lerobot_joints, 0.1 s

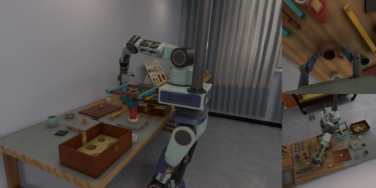R joints 11 77 -43 55 48 63 68, 600 -320 838, 0 0 -100, -88 47 0, 96. Torso joints 429. Base. Camera -245 1054 1273, 43 -87 -25, -89 -45 3
{"j1.pos": 10.9, "j2.pos": 77.1, "j3.pos": -42.8, "j4.pos": 55.4, "j5.pos": 47.9, "j6.pos": 62.5, "j7.pos": 68.2, "grip.pos": 70, "t1.pos": 429.3, "forward.pos": 0.0, "left.pos": 0.0, "turn_left.pos": 0.0}

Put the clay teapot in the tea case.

{"j1.pos": 10.9, "j2.pos": 77.1, "j3.pos": -42.8, "j4.pos": 55.4, "j5.pos": 47.9, "j6.pos": 62.5, "j7.pos": 68.2, "grip.pos": 41, "t1.pos": 429.3, "forward.pos": -0.1, "left.pos": 0.2, "turn_left.pos": 0.0}
